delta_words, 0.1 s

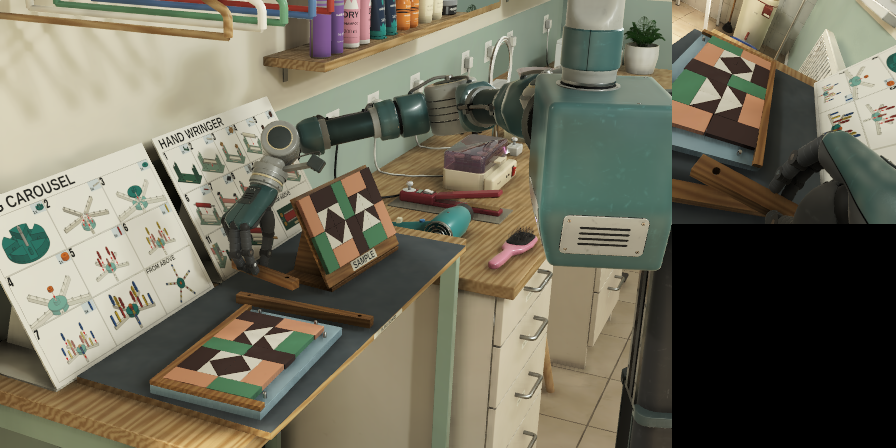R -132 645 1564, 9 99 -10, -64 -2 -77, 13, tips 15 32 124, 24 60 126, 7 60 125, -10 43 56, -22 42 51. Base. Camera 1609, 0 34 94, 100 -1 0

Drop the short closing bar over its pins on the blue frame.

R right 22 near 52 ccw 9 close 13t502512496i499493498m500494498r500500500l501500500 B500500500
